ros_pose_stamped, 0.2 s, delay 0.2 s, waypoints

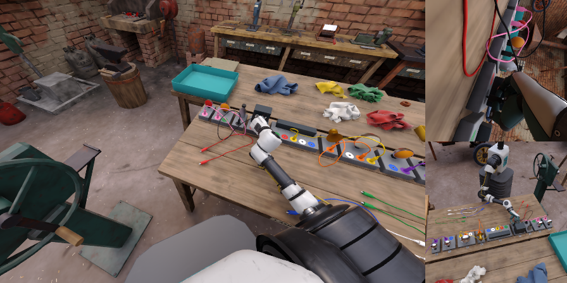R 494 -516 852, 31 -82 -48, 94 34 2, 2, tips 17 34 106, 18 57 108, 6 45 63, -10 43 56, -22 42 51. Base. Camera 98 -35 1391, 57 -27 -77, -39 -92 3
pose: {position: {x: 0.4940, y: -0.5157, z: 0.8519}, orientation: {x: 0.498, y: 0.702, z: -0.283, w: 0.423}}
gripper: {position: 0.0020}
thumb: {thumb_x: 0.0165, thumb_y: 0.0342, thumb_z: 0.1060}
index: {index_x: 0.0184, index_y: 0.0575, index_z: 0.1080}
middle: {middle_x: 0.0064, middle_y: 0.0448, middle_z: 0.0628}
ring: {ring_x: -0.0103, ring_y: 0.0426, ring_z: 0.0560}
little: {little_x: -0.0216, little_y: 0.0416, little_z: 0.0509}
base: {forward: 0.0000, left: 0.0000, turn_left: 0.000}

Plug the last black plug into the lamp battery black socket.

pose: {position: {x: 0.4932, y: -0.5178, z: 0.8461}, orientation: {x: 0.495, y: 0.703, z: -0.282, w: 0.425}}
gripper: {position: 0.0000}
thumb: {thumb_x: 0.0195, thumb_y: 0.0523, thumb_z: 0.0959}
index: {index_x: 0.0224, index_y: 0.0402, index_z: 0.0969}
middle: {middle_x: 0.0064, middle_y: 0.0447, middle_z: 0.0629}
ring: {ring_x: -0.0097, ring_y: 0.0418, ring_z: 0.0572}
little: {little_x: -0.0212, little_y: 0.0416, little_z: 0.0508}
base: {forward: 0.0001, left: 0.0002, turn_left: 0.000}
